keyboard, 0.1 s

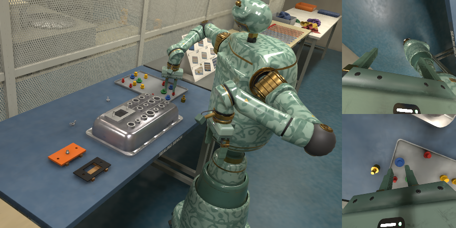R 109 773 1680, 1 100 0, -100 1 -1, 32. L 239 628 928, 0 100 0, -22 0 98, 110. Base. Camera 839, 7 48 87, 99 -15 0

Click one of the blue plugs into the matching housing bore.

R> f1
